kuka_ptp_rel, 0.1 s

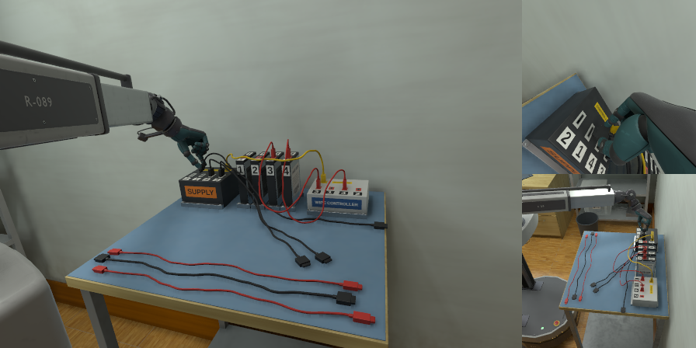R joints -22 83 239 -37 -60 27, 819 193 126, -3 -41 -91, 100 -2 -2, 1, tips 15 33 122, 18 66 123, 7 32 70, -8 29 64, -18 31 56. Torso joints 700. Base. Camera 1 -329 386, 88 35 -31, 34 -94 -9

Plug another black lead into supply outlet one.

PTP_REL {A1 -0.92, A2 -0.50, A3 3.3, A4 -2.94, A5 -1.06, A6 1.88}
GRIP(0.0)
